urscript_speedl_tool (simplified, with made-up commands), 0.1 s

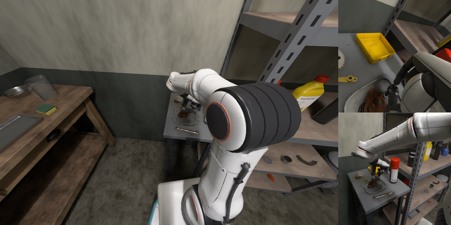R 152 542 570, -1 100 0, 93 0 35, 13, tips 24 41 155, 25 88 157, 9 63 90, -14 59 80, -31 59 73. Base. Camera 616, 0 70 71, 100 0 0

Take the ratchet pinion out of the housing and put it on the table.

speedl(in_tool([0.059, 0.030, -0.002, 0.00, 0.00, 0.35]), a=5)
rq_move(255)
set_thumb([0.000, 0.000, 0.000])
set_index([0.000, 0.000, 0.000])
set_middle([0.000, 0.000, 0.000])
set_ring([0.000, 0.000, 0.000])
set_little([0.000, 0.000, 0.000])
set_base([0.000, 0.000, 0.00])
